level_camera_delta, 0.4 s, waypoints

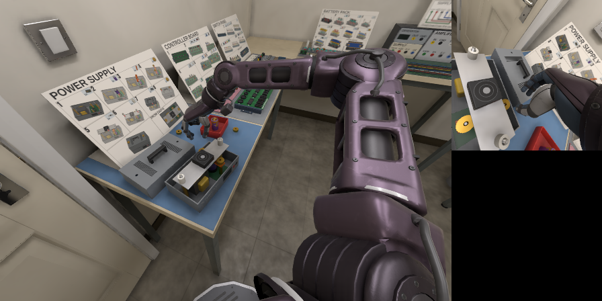R -86 346 403, 0 100 -1, -100 0 1, 26, tips 13 20 105, 20 58 105, 5 59 105, -8 34 55, -18 32 49. Base. Head -31 46. Camera 481, 0 72 70, 100 0 0

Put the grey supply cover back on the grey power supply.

R373524480500560500499t500500500i500501500m500500500r500500501l500500500 B500500500
